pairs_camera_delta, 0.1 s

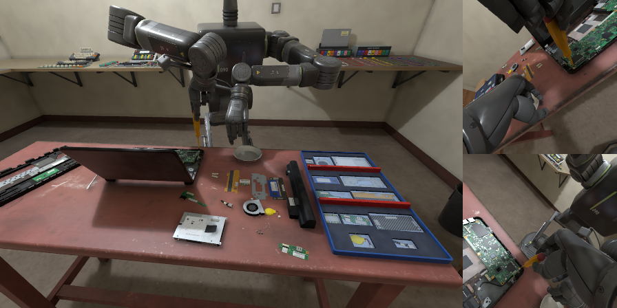R -116 -127 671, -9 85 52, -28 -52 80, 8, tips 14 30 124, 16 60 126, 7 45 63, -10 43 56, -22 41 51. L 5 -54 745, 2 84 54, 18 -53 83, 9, tips 15 -30 125, 15 -64 126, 6 -43 75, -10 -40 66, -21 -39 60. Base. Camera 399, -2 -84 -54

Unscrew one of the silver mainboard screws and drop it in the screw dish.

R: position x=+3 y=+1 z=-1 rotation rx=+0.7 ry=+23.1 rz=+14.8 grip=-8 thumb thumb_x=+2 thumb_y=+10 thumb_z=-2 index index_x=+1 index_y=-10 index_z=-3 middle middle_x=+0 middle_y=+0 middle_z=+0 ring ring_x=+0 ring_y=-1 ring_z=+1 little little_x=+0 little_y=+0 little_z=+0 | L: position x=+0 y=+0 z=+0 thumb thumb_x=+0 thumb_y=+0 thumb_z=+0 index index_x=+0 index_y=+0 index_z=+0 middle middle_x=+0 middle_y=+0 middle_z=+0 ring ring_x=+0 ring_y=+1 ring_z=-1 little little_x=+0 little_y=+0 little_z=-1 | base forward=+0 left=+0 turn_left=+0.0
